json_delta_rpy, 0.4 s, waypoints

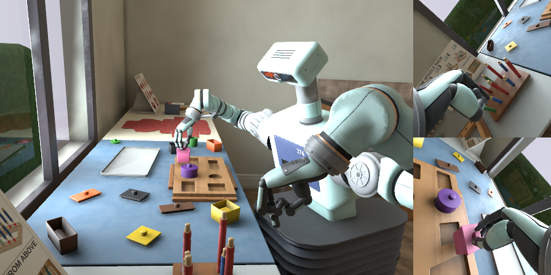R 372 -388 896, 0 -1 -100, 94 33 0, 10, tips 12 28 105, 20 51 106, 6 50 106. L 475 353 1002, 0 0 -100, -87 49 0, 0, tips 18 -37 68, 14 -41 105, 5 -37 63. Base. Camera 753 699 1247, -39 -88 -26, -92 39 5

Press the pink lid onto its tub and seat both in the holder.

{"right": {"position": {"x": -8.4, "y": 34.4, "z": -0.1}, "rotation": {"roll": 0.8, "pitch": 0.5, "yaw": 3.1}, "grip": 0.00, "thumb": {"thumb_x": 0.9, "thumb_y": 3.3, "thumb_z": -0.7}, "index": {"index_x": 0.2, "index_y": -2.7, "index_z": -1.1}, "middle": {"middle_x": 0.1, "middle_y": -0.6, "middle_z": -0.1}}, "left": {"position": {"x": 0.2, "y": -0.1, "z": -0.3}, "thumb": {"thumb_x": 0.0, "thumb_y": -0.1, "thumb_z": 0.0}, "index": {"index_x": -1.1, "index_y": -0.7, "index_z": 0.1}, "middle": {"middle_x": 0.0, "middle_y": 0.0, "middle_z": -0.1}}}
